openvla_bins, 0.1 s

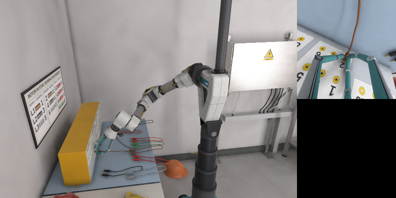R -329 335 1283, -60 75 27, 2 36 -93, 7, tips 0 -14 198, 9 4 198, 3 5 195. Base. Camera 1675, -3 -93 -36

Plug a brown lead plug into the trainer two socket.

131 128 128 128 128 128 49 128 128 128 128 128 128 128 128 128 128 128 128
